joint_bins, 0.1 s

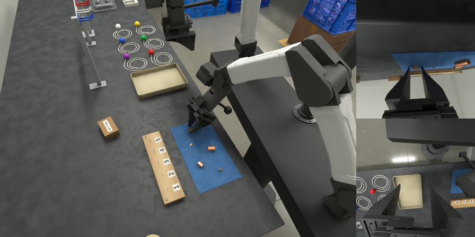R joints -3 8 90 86 90 0, 305 -314 204, -8 0 -100, 5 100 0, 75. L joints 63 44 87 39 138 76, 353 -62 15, 72 23 -66, -30 95 1, 29. Camera 513 358 634, -15 -60 -79, -97 23 1

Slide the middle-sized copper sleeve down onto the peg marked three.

128 128 128 128 128 128 255 128 128 128 128 128 128 75
